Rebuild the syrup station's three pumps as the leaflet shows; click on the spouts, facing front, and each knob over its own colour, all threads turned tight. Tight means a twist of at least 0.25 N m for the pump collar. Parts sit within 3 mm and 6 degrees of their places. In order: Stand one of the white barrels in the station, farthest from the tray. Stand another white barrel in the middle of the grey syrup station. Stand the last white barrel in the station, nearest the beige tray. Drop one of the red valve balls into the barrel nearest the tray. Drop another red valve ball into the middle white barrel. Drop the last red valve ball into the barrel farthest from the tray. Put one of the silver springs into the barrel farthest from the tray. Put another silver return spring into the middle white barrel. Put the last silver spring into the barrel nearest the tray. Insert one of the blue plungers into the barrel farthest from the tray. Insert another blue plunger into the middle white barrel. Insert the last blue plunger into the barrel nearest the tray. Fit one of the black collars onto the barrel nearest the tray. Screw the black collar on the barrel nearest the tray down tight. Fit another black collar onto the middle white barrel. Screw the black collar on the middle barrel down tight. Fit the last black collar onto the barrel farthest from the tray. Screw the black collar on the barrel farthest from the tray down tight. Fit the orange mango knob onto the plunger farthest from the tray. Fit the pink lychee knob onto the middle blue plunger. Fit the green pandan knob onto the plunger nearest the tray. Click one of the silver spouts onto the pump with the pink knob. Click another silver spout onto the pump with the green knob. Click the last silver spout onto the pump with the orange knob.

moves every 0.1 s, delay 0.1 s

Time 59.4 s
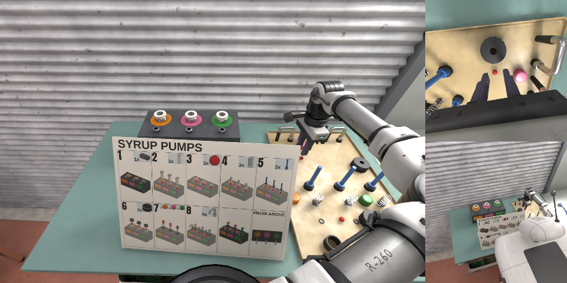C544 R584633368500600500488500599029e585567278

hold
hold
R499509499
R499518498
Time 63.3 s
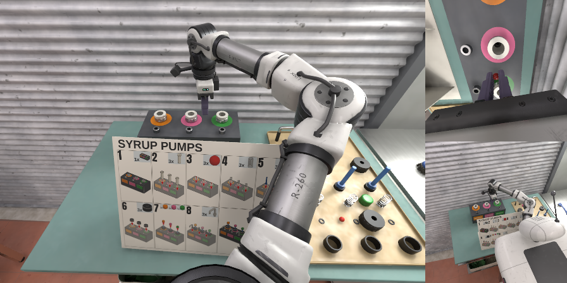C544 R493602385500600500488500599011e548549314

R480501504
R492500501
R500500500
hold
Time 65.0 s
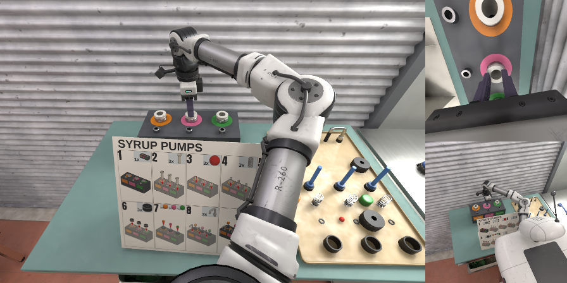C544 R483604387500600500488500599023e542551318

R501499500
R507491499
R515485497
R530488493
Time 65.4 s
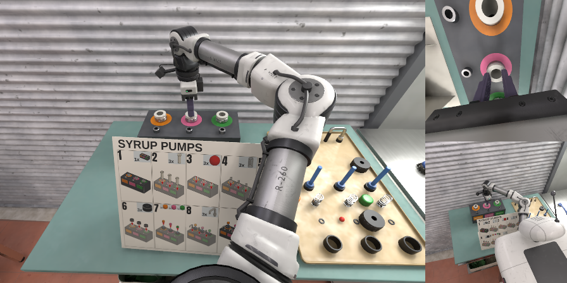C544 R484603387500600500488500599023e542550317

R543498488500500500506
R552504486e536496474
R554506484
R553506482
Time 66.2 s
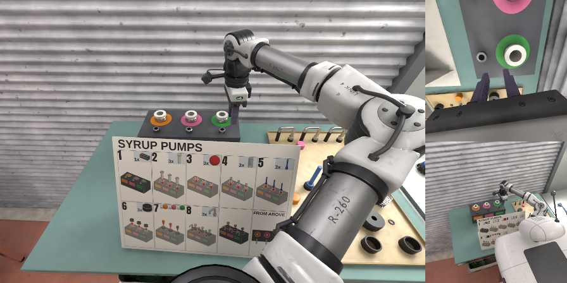C544 R522603375500600501488499599029e568549297

R549506473
R548507471
R547507470499500499500
R546506468
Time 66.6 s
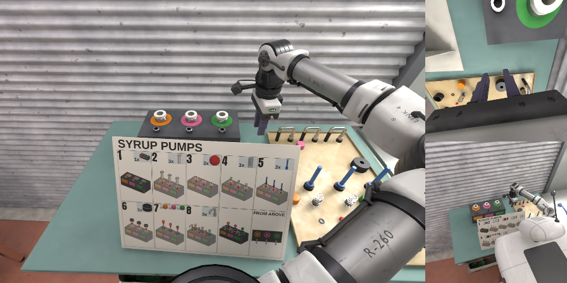C544 R542606364499600501488499599029e579551281

R545506466
R544506464
R542506463
R540507462
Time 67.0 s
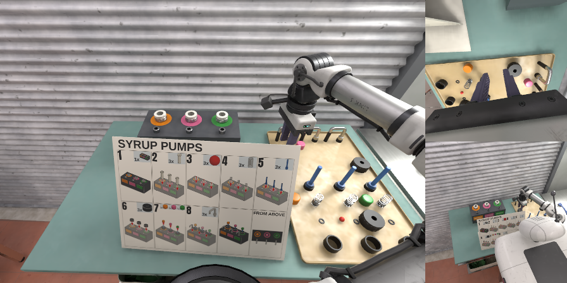C544 R560609351500600500488500599029e586552264

R539508461
R538512460
R536517460
R532524460
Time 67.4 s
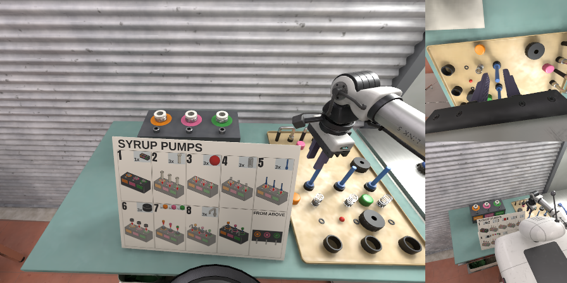C544 R577612335500600501488499599029e590555245

R530528461e500512460
R527533463
R524535466
R519533471
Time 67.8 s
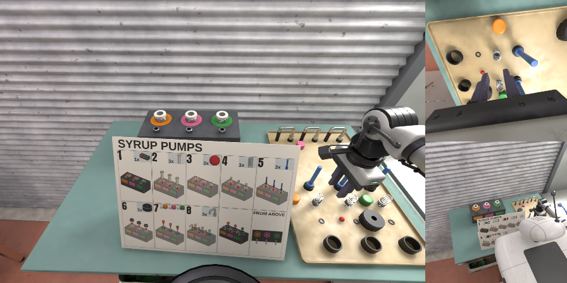C544 R589623319500600500488500599029e591561228

R515526477
R508515487
R503505495
hold
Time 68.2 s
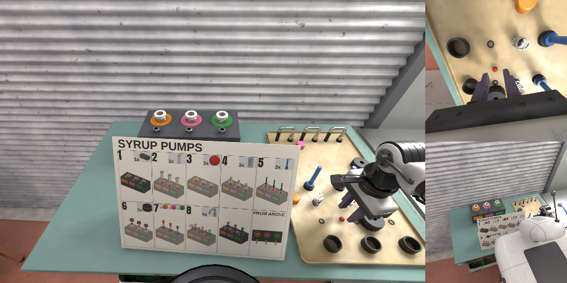C544 R595634309500600500488500599029e590567219

hold
R500508500
R500517500
R500521500
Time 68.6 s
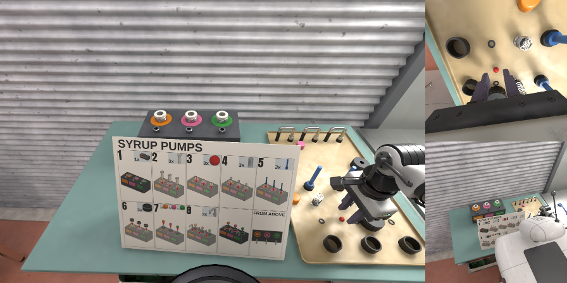C544 R595636309500600500488500599029e590567219

R500518500
R500510500
R500504500
hold
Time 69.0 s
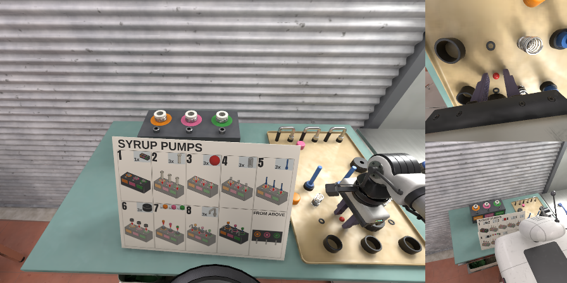C544 R595642309500600500488500599029e590570219

R500500500500500500470
R500500500
hold
R500501500
hold
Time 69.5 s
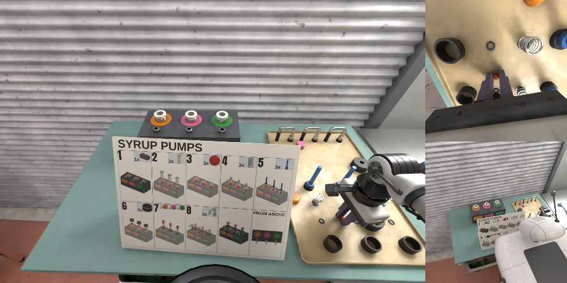C544 R595642309500600500488500599012e590571219

hold
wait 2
R499484503
R496467508
R490457519
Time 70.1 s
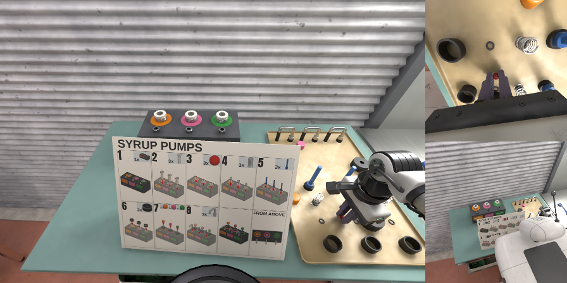C544 R595638310500600500488500599011e590570219

R483458529
R477460536
R473464538
R469469538
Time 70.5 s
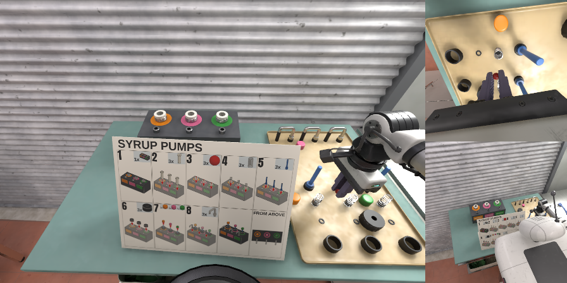C544 R588621322500600500488500599011e591561229

R465474538
R460481538
R456487537
R453492534
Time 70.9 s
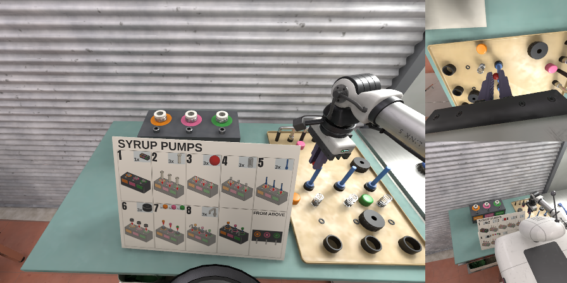C544 R573612337500600500488500599011e590554246

R451495532
R450495530
R449495528
R448495527
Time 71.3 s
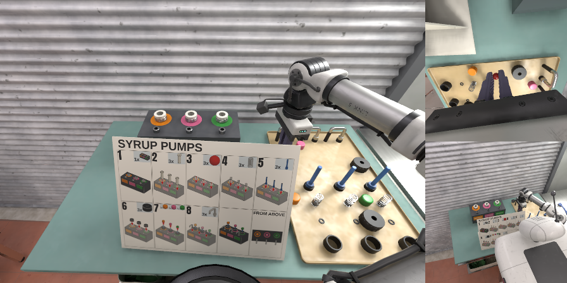C544 R553609350500600500488500599011e586551264

R447495526
R447495524
R446495523
R446495522
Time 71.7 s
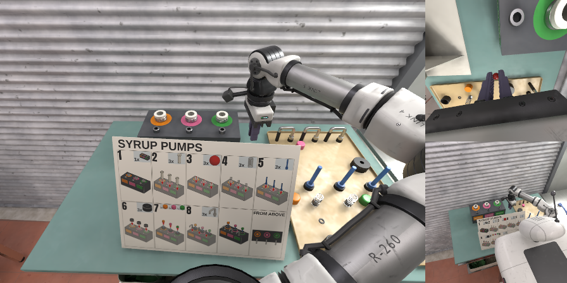C544 R531607360501600500488500599011e578549281

R446495522e475509542
R446495521e474512540
R445496521
R445495521
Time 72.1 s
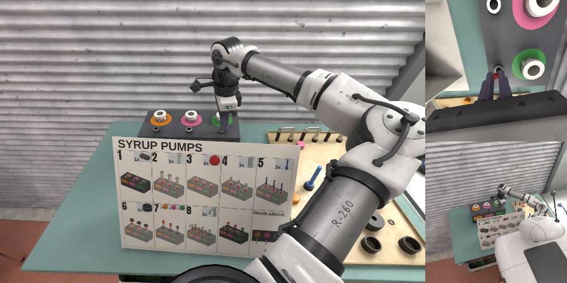C544 R509605369500600499488501599011e568551298

R446494520
R452495517
R458497515501500501500
R459498515
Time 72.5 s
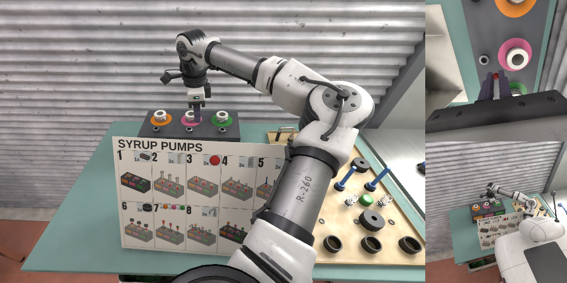C544 R488603377501600499488501599011e552550311

R456498516
R451499517
R448499518
R452499516
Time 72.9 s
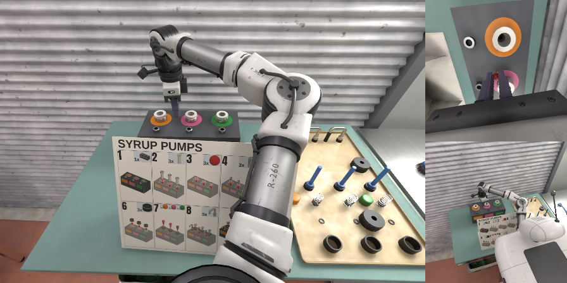C544 R469603383500600500488500599011e537551320

R462500513
R479500507
R492500503
hold
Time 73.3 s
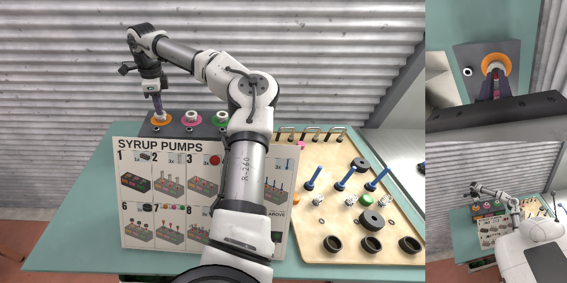C544 R456602388500600500488500599011e521552326

hold
R500504500
R500507500500500500512
R501506500
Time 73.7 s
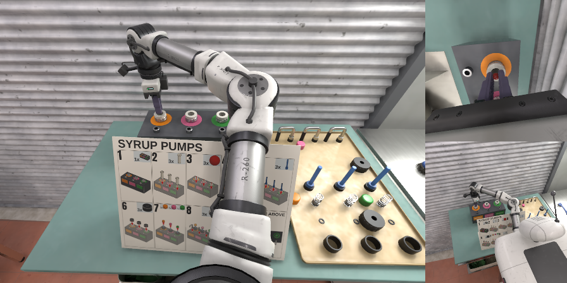C544 R456603388500600500488500599011e521553326

R501503500
hold
hold
hold
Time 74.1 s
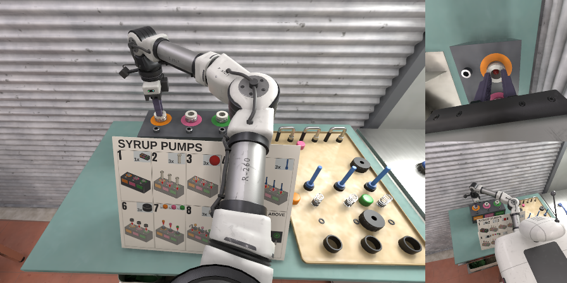C544 R456605388500600500488500599023e522553326

hold
hold
hold
hold
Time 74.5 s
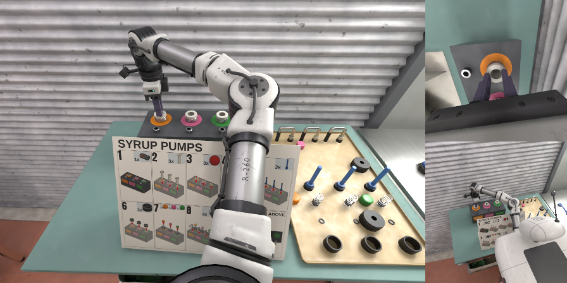C544 R456605388500600500488500599023e522553326

hold
R506491499
R515483498500501500500
R532486496500503500500
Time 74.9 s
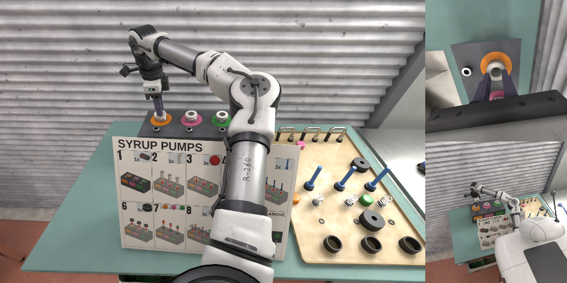C544 R457602387500600500488500599023e522553325

R545496494500504500514
R554502493500504500500
R555503491499504500500
R555503488499504500500
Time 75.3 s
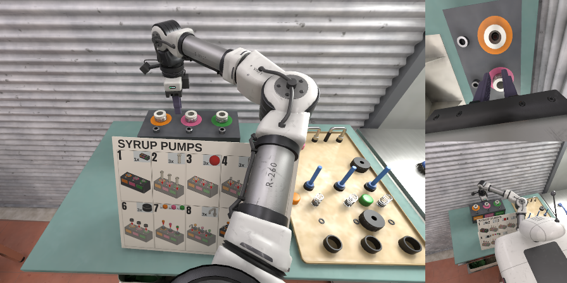C544 R476600385500600501493499600025e536550320

R554504486500504500500
R554504485500504500500
R554504484499505500500
R553504482499505500500
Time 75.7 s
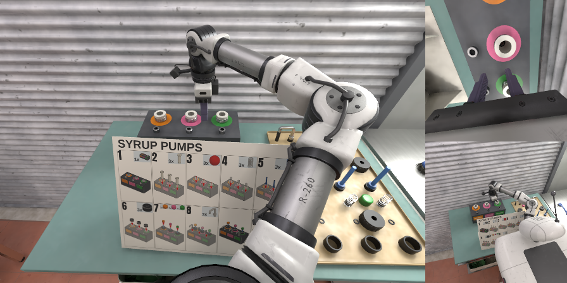C544 R498602379500600501499499600037e553550310

R553505480500505499500
R552506478500504499500
R551506476500504500500
R550507474499504500500
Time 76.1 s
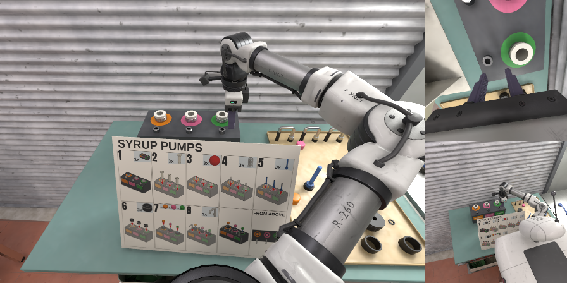C544 R520604371500600501506499600037e568551297

R549507473499505500500
R548508471499505500500
R547508470500505500500
R546508468500504500500e519501456
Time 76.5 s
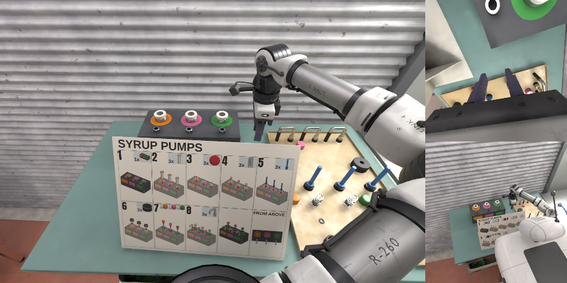C544 R540607360500600500512500599037e580553281

R545507467499504499500
R544507465499504499500
R542508464500504500500
R541508463500505500500
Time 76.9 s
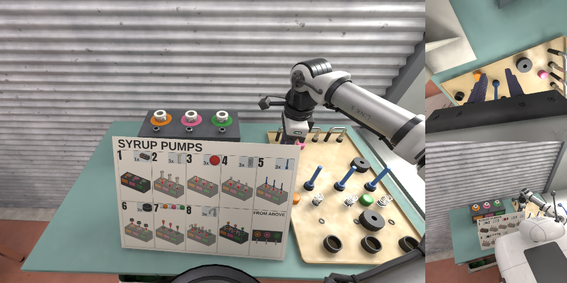C544 R558610346500600500518500598037e587553263

R540508462499505500500
R537510462499504500500
R533513465500503500500
R524519474500502500500
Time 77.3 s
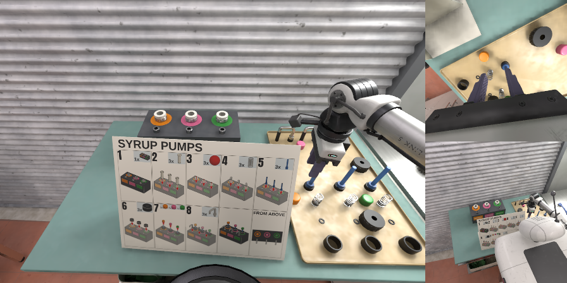C544 R574614331500600500524500597037e590556243

R516525483499502500500
R510530488
R509529490500501500500
R506518493
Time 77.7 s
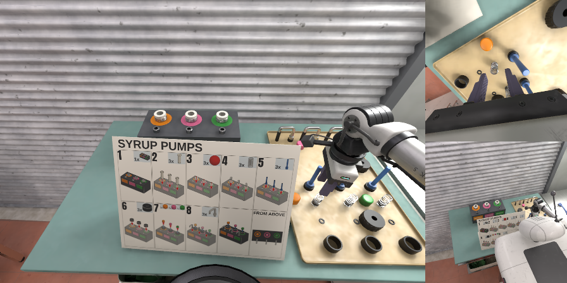C544 R580624323500600500526500596037e591561234

R502507497
hold
hold
R500506500
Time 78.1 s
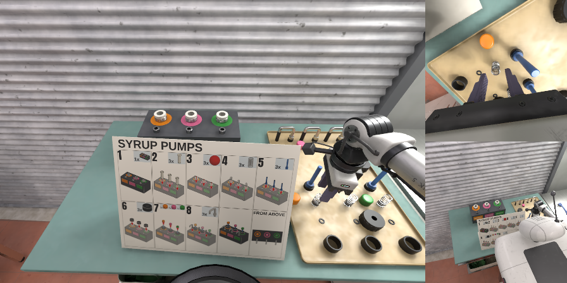C544 R581628322500600500527500596037e592564232

R499513499
R499516499
R500513499
R500508500
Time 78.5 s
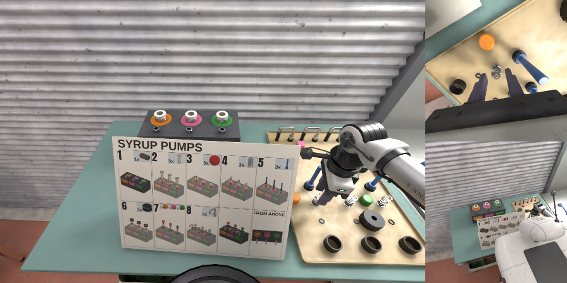C544 R581632322500600500527500596037e592566232

hold
hold
R500500500500501500462
hold
hold
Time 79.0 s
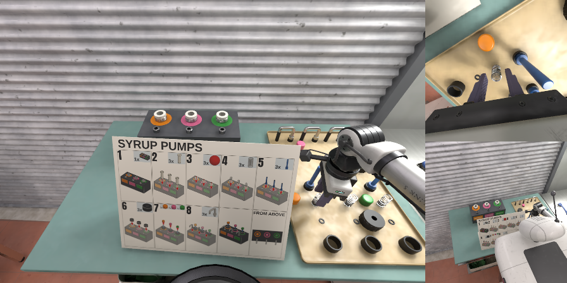C544 R581634322500600500527500596037e592567232

hold
hold
hold
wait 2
R500484500
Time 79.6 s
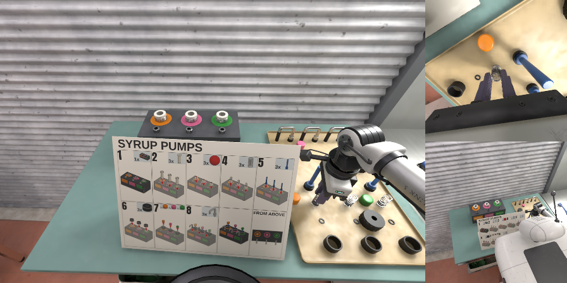C544 R581634322500600500527500596020e592567232

R498467502
R491459511
R482463521
R472472531
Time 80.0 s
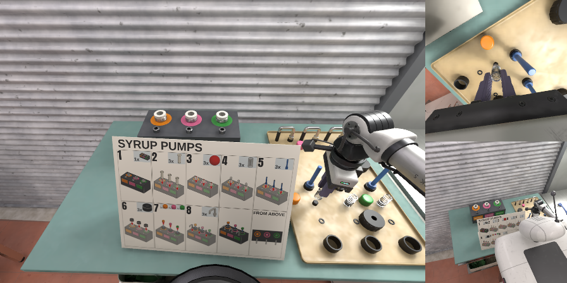C544 R580623324500600500528500596020e591562233

R466480537
R462484540
R460485539
R459485537
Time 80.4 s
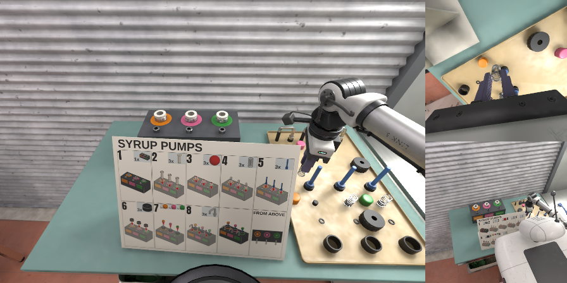C544 R567614338500600500528500596020e590556250

R458485536
R457485535
R456485533
R455485532
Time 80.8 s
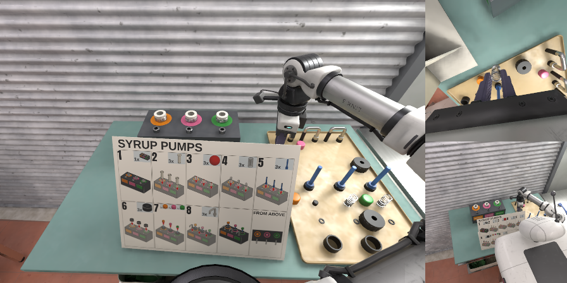C544 R550607352500600500528500596020e584552269

R455485530
R456486527
R458487524
R463489520
